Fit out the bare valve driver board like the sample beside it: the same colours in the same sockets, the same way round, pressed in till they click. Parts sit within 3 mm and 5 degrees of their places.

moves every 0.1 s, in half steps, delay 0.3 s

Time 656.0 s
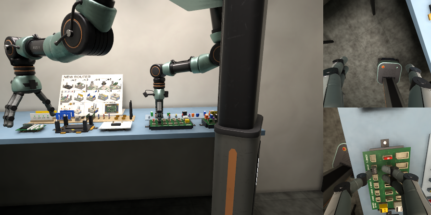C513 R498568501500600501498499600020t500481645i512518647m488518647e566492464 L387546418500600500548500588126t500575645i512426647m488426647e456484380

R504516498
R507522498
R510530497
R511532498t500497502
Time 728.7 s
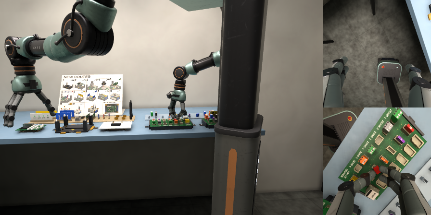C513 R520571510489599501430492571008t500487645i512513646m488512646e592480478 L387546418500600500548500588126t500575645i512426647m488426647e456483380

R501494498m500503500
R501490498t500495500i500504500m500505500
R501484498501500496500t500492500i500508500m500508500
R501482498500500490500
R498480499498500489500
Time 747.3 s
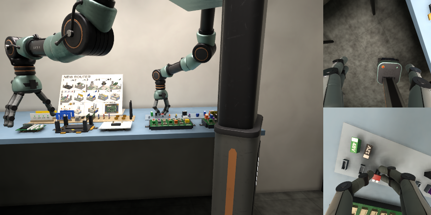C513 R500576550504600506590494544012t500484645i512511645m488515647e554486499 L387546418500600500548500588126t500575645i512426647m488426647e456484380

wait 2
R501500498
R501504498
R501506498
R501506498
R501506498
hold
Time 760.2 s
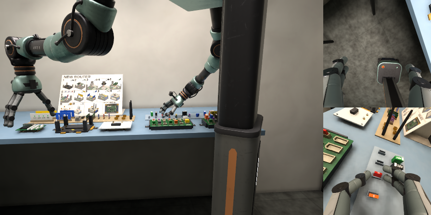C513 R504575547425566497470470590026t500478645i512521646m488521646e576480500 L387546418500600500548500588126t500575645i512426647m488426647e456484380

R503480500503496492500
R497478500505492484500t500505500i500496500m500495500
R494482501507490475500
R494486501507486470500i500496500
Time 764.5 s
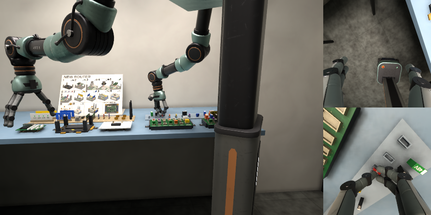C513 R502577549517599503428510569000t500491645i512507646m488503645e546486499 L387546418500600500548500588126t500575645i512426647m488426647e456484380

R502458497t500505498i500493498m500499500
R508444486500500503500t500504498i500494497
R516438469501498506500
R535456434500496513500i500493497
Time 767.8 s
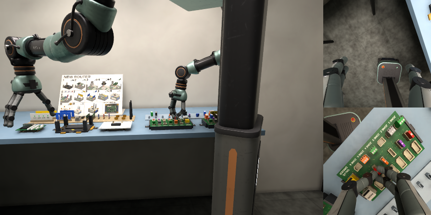C513 R520571510484599498423489563000t500493645i512507647m488502645e594478481 L387546418500600500548500588126t500575645i512426647m488426647e456483380

Rt500507497i500492496m500497498
Rt500508497i500491496m500496498
Rt500509496i500490495m500496498
Rt500507497i500492497
Rt500502499i500497499m500499500
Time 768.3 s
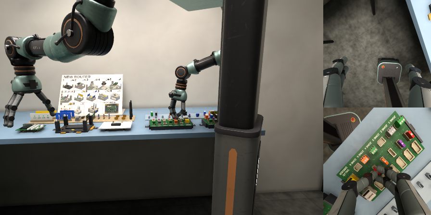C513 R520571510484599498423489563000t500493645i512506647m488502645e594478480 L387546418500600500548500588126t500575645i512426647m488426647e456483380

Rt500499500i500501500m500501500
Rt500497500i500502500m500503500
Rt500496500i500503500m500504500
Rt500495500i500504500m500505500
R501500498t500495500i500504500m500507501
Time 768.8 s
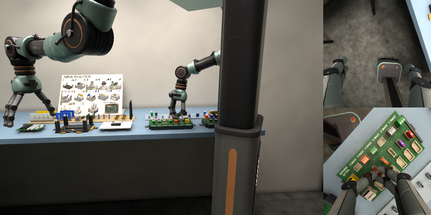C513 R520571510484599498423489563000t500492646i512508647m488502645e594478480 L387546418500600500548500588126t500575645i512426647m488426647e456483380

Rt500498500m500506501
Rm500505501
hold
hold
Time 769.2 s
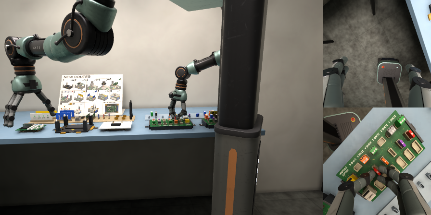C513 R520571510484599498423489563007t500487646i512512647m488509646e593478480 L387546418500600500548500588126t500575645i512426647m488426647e456483380

R501494498501506498500
R501492498502512494500
R500492497502514494500
R498492499502514494500
R498494499502510497500
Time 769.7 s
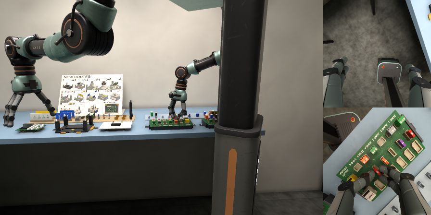C513 R520571510485599499425490565008t500487645i512512647m488512646e593478480 L387546418500600500548500588126t500575645i512426647m488426647e456483380

R500498497501504498500
hold
Rt500504500i500494499m500497500
Rt500505500m500496500
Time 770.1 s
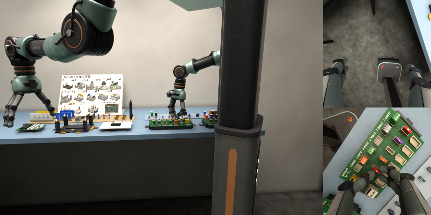C513 R520570510489599501431491571008t500487645i512512647m488512646e592479478 L387546418500600500548500588126t500575645i512426647m488426647e456483380

Rt500505500i500494499
Rt500505500i500495500m500496500
Rt500501500i500500501m500496500
Rt500502499i500499499m500499500
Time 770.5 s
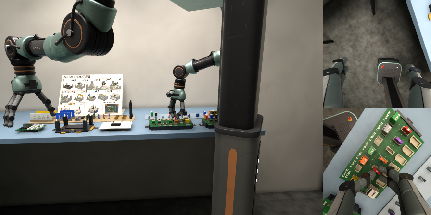C513 R520570510489599501430491571001t500490646i512508647m488509646e592479478 L387546418500600500548500588126t500575645i512426647m488426647e456483380

R503498500t500505497i500495497m500498498
Rt500509495i500492496m500496497
Rt500510495i500491496m500495497
R501496498t500504498i500495498m500498499
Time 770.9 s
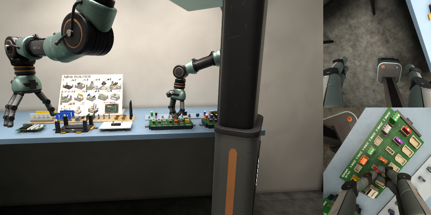C513 R520570510489599501430491571000t500492646i512508647m488506646e592479479 L387546418500600500548500588126t500575645i512426647m488426647e456483380

R501496498t500502500i500499500m500500501
R501496498t500502499i500498499m500499500
Rt500504498i500497499m500498499
R501502498t500505498i500496499m500496499
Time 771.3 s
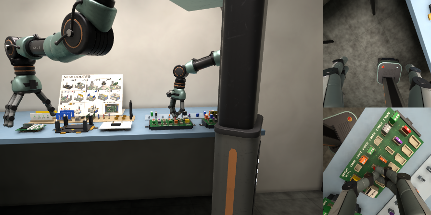C513 R520569510489599501430491571000t500496643i512504645m488505645e592479479 L387546418500600500548500588126t500575645i512426647m488426647e456483380

R502506497i500495498m500496498
R504508498t500502499i500498499m500498499
R506510499t500503499i500497499
R506512499t500504498i500496498m500497499
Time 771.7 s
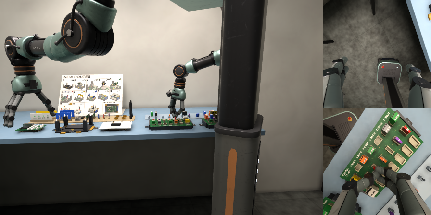C513 R520569510489599501430491571000t500497643i512504645m488505645e592479479 L387546418500600500548500588126t500575645i512426647m488426647e456483380

R507512498t500505498m500496499
R507512498t500506497i500494498m500495498
hold
hold
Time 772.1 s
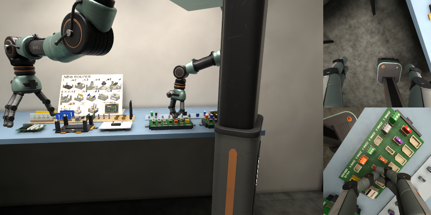C513 R520570510488599501430491571000t500497643i512505645m488505645e592479479 L387546418500600500548500588126t500575645i512426647m488426647e456483380

hold
hold
R510508497
R512506497
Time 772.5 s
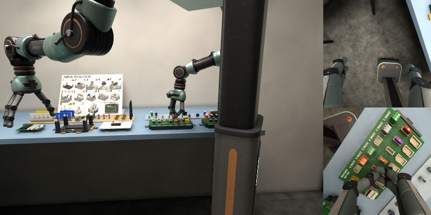C513 R520570510488599501430491571000t500498643i512505645m488505645e592479478 L387546418500600500548500588126t500575645i512426647m488426647e456483380

hold
hold
R508506496
hold
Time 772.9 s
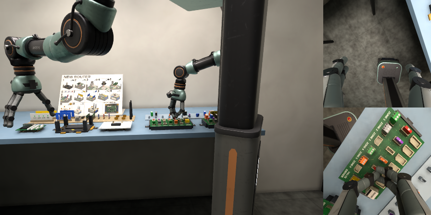C513 R520570510488599501430491571000t500498643i512505645m488505645e593479479 L386546418500600500548500588126t500575645i512426647m488426647e456483380

hold
hold
R504508498
R502512497
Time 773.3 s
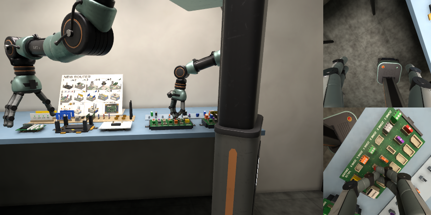C513 R521570510488599501430491571000t500498643i512505645m488505645e593479478 L387546418500600500548500588126t500575645i512426647m488426647e456483380

R505518496
R507524498
R508526499
R507526500
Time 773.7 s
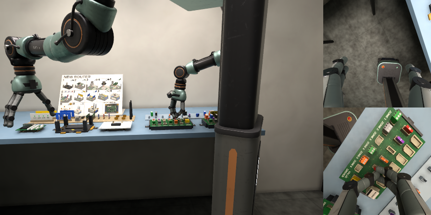C513 R520571510488599501430491571000t500498643i512505645m488505645e592479478 L387546418500600500548500588126t500575645i512426647m488426647e456483380

R509528502t500502500i500496499m500498499
R509532502t500500501i500497500m500499500
R509534502
R510528500
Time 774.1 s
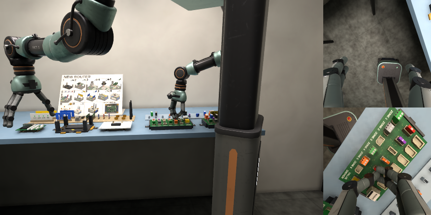C513 R520572509487599502430490571000t500498642i512506645m488505645e592479478 L387546417500600500548500588126t500575645i512426647m488426647e456483380

hold
Rt500501501i500493499m500497499
R507526500
Rt500502500i500492498m500496498
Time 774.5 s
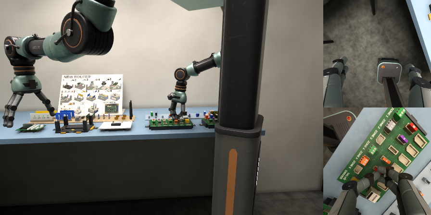C513 R521573510487599502430490571000t500499642i512508646m488506646e592480478 L387546417500600500548500588126t500575645i512426647m488426647e456483380

hold
Rt500504500i500491498m500495498
R507524500
R506516499
R504508501
R502500501
R500494500
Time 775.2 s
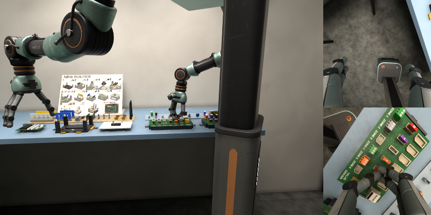C513 R521573509487599501430490571000t500500642i512509646m488505645e592480477 L387546417500600500548500588126t500575645i512426647m488426647e456483380

R501490498
R501486498t500504498i500491496m500495498
R502478497t500501499i500496498m500498499
R501470498t500493501i500503499m500504500
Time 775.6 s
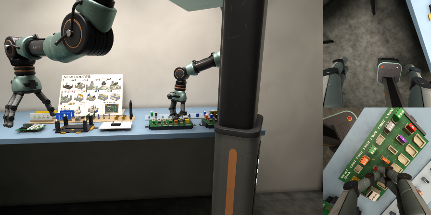C513 R521572510489599501430491571000t500498643i512506646m488505645e592479478 L386546418500600500548500588126t500575645i512426647m488426647e456484380

R500472510500498500500t500488502i500508501m500507501
R495484529t500488502i500508501m500507501
R488492562500494500500
R484496591500490500500t500497501
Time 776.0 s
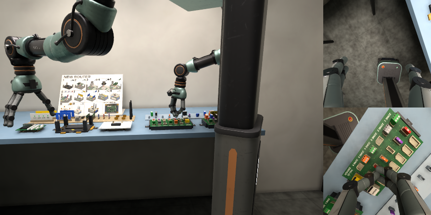C513 R521567510489599501430491571000t500494644i512507645m488508645e594477480 L387546418500600500548500588126t500575645i512426647m488426647e456484380

R481498614500486500500
R481502621500486500500
R480512615502488501500
R483524595502490501500
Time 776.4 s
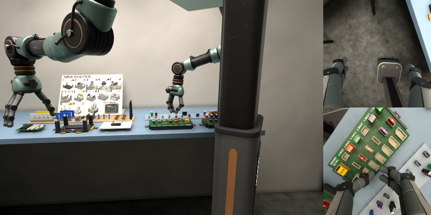C513 R517566528489599500426492566010t500486646i512512647m488512646e589476494 L387546418500600500548500588126t500575645i512426647m488426647e456483380

R488526566
R495520534502496501500
R500510510
hold
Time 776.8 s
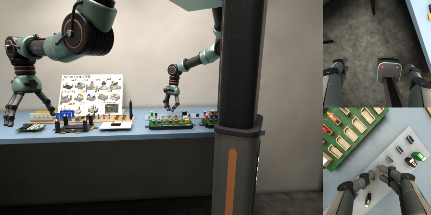C513 R514570548488599499421491561010t500486646i512513647m488513647e576478503 L387546418500600500548500588126t500575645i512426647m488426647e456484380

hold
hold
hold
hold
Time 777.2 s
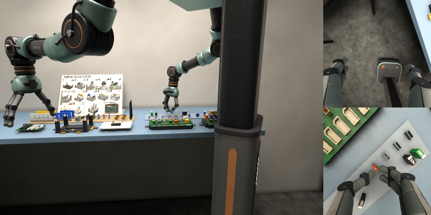C513 R513572550488599499420491560010t500486646i512513647m488513647e575479503 L387546418500600500548500588126t500575645i512426647m488426647e456484380

hold
R501498498
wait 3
R501500498
R501504498
R502512497
R502516497
R502516497
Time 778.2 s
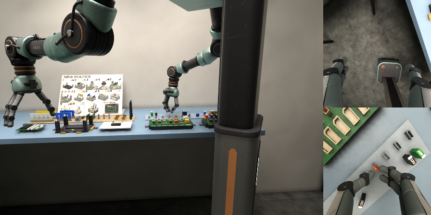C513 R513572550488599500421491560010t500486646i512513647m488513647e574479503 L387546418500600500548500588126t500575645i512426647m488426647e456484380

R501514498t500505500i500496500m500496500
R500510500i500495500m500495500
R500506500t500506500
Rt500506500i500495500m500495500
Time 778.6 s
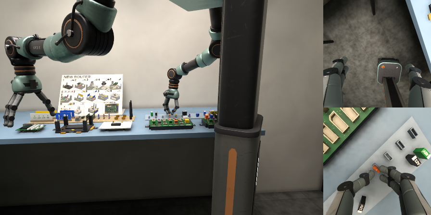C513 R514576550488599500420491560010t500486646i512513647m488513647e572480502 L387546418500600500548500588126t500575645i512426647m488426647e456484380

Rt500501500i500499500m500499500
Rt500504498i500496499m500497499
Rt500507495i500493496m500495497
Rt500510495i500491496m500493497
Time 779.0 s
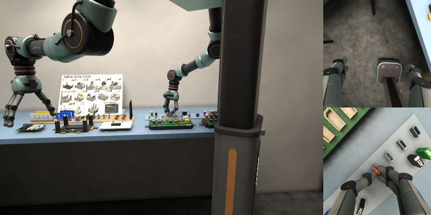C513 R514577550488599500420491560000t500492646i512508647m488507647e571481502 L387546418500600500548500588126t500575645i512426647m488426647e456484380

hold
Ri500490496
R501494496
R501486496
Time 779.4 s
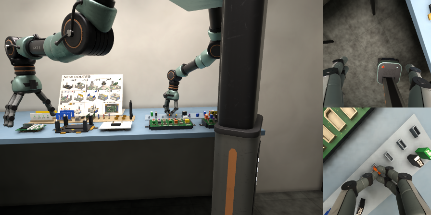C513 R514577550488599500420491560000t500494644i512508647m488504645e571481502 L387546418500600500548500588126t500575645i512426647m488426647e456484380

R501472498
R502460497
R505446486
R512438471499502502500
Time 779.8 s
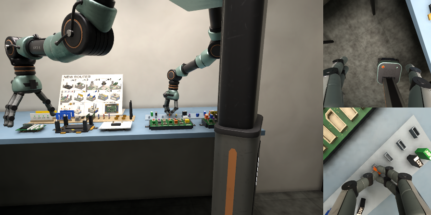C513 R514575550488599500421491560000t500494644i512508646m488503645e573480502 L387546418500600500548500588126t500575645i512426647m488426647e456484380

R523458437
R534484403499504504500
R543498377501504506500
R544500370500506507500
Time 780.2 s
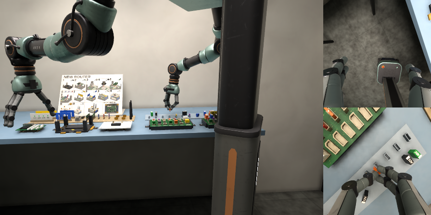C513 R515565546487599500421490561000t500494644i512508646m488503645e584474504 L387546418500600500548500588126t500575645i512426647m488426647e456484380

R541508380
R533516404499504504500
R519520439
R510522470
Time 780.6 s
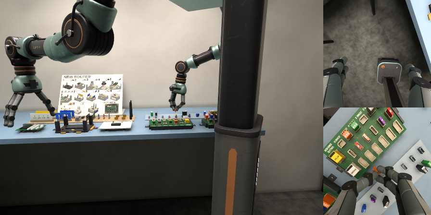C513 R524564522484599500424487563000t500494644i512508646m488503645e599470492 L387546418500600500548500588126t500575645i512426647m488426647e456484380

R503514492
hold
hold
R501498498
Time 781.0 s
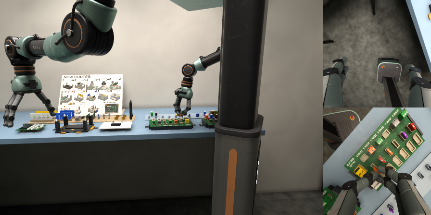C513 R527569511482598500425486564000t500494644i512508646m488503645e601471484 L387546418500600500548500588126t500575645i512426647m488426647e456483380

hold
hold
hold
R501500498501498498500
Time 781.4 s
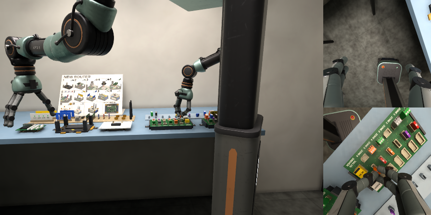C513 R527569511483598500424487564000t500494644i512508646m488503645e601471484 L387546418500600500548500588126t500575645i512426647m488426647e456483380

R501500498502496497500
R501502498502494497500
R501504498501494498500t500507497i500489495
R502506497501496498500
R502506497
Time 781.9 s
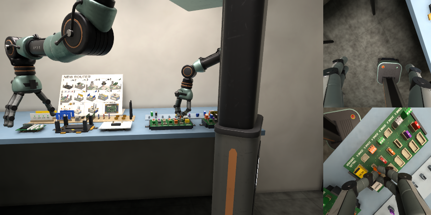C513 R527569511484599501423487563000t500494644i512508646m488503645e600472483 L387546418500600500548500588126t500575645i512426647m488426647e456483380

R501504498
R501502498
R501502498
R501502498t500505498i500492497
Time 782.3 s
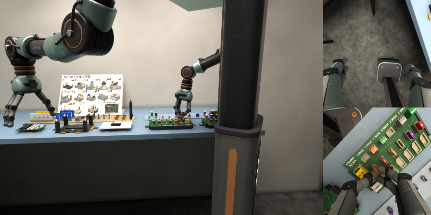C513 R527571511485599501421487561000t500494645i512507646m488503645e599473482 L387546418500600500548500588126t500575645i512426647m488426647e456483380

R501502498t500502499i500497499m500499499
Rt500499500i500501500m500501500
Rt500498500i500502500m500502500
Rt500496500i500503500m500504500
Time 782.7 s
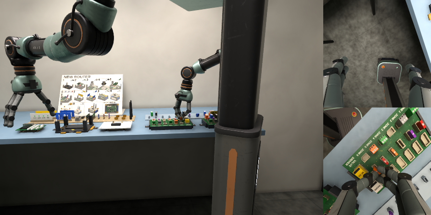C513 R527571511485599501421487561000t500494645i512507646m488503645e599473482 L387546418500600500548500588126t500575645i512426647m488426647e456483380

Rt500496500i500503500m500504500
hold
Rt500498500m500503501
R501498498500502500500t500498500m500503501
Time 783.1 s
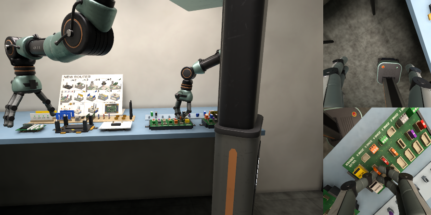C513 R527572511485599501421488561000t500491645i512510647m488505645e599474482 L387546418500600500548500588126t500575645i512426647m488426647e456483380

R500494497498508499500t500498501m500503501
R500490497498514496500m500503501
R500488497499518494500
R500490497499518494500
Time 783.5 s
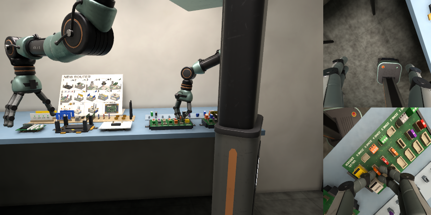C513 R527571511485599501423488563006t500488645i512512647m488509646e599474482 L387546418500600500548500588126t500575645i512426647m488426647e456483380

R500494497498512496500
hold
hold
Rt500505500i500496500m500497500
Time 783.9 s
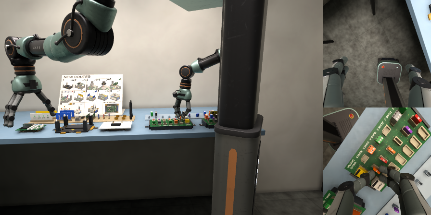C513 R527570511489599501430491571007t500487646i512512647m488511646e598474481 L387546418500600500548500588126t500575645i512426647m488426647e456483380

Ri500495500m500496500
Rt500505500i500495500m500496500
Rt500505500i500495500m500496500
Rt500501499i500499499m500501500
